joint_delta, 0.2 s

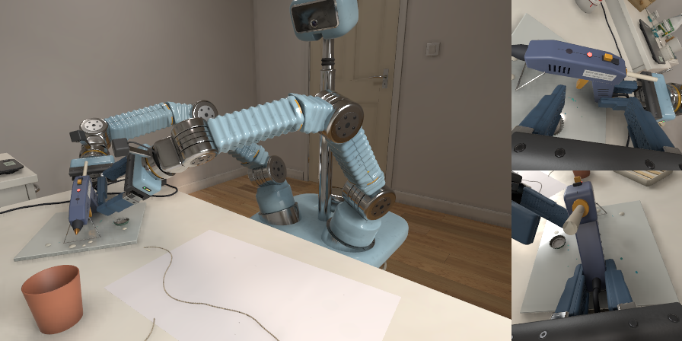R joints -5 38 -15 60 46 66 95, 707 -148 782, 39 73 -56, 88 -47 0, 25. L joints -19 38 -1 69 39 37 152, 694 -68 824, 48 -75 -46, -47 -66 59, 78. Torso joints 250. Camera 912 575 1033, -68 -68 -28, -70 72 -4

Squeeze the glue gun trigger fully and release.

R501500501501501500499476
